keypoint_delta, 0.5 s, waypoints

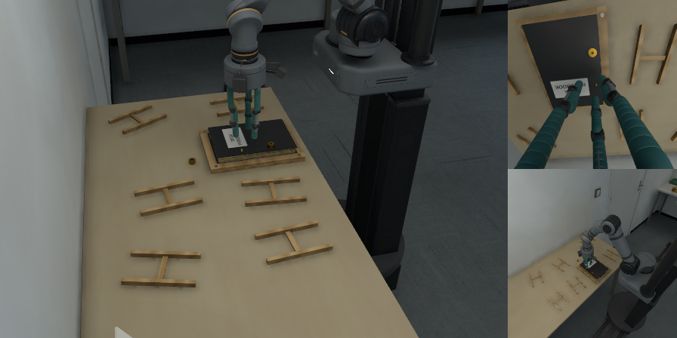R -21 721 1199, 1 100 1, 76 0 -65, 40. Base. Camera 814, 0 58 82, 100 0 0

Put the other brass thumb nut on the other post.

R375521488502500500495500493
